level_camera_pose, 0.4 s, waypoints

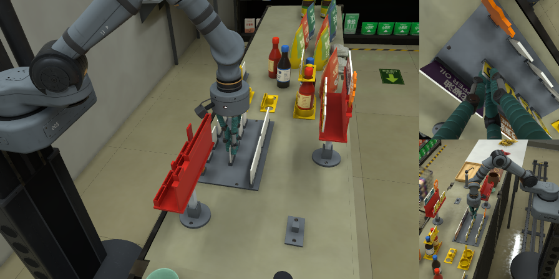R 14 593 742, -1 100 0, -96 -1 28, 8. Base. Camera 649, -5 60 80, 100 9 0
R503648435499600500404499528008 B500500500

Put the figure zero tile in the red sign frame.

R498631435499600500404499528000
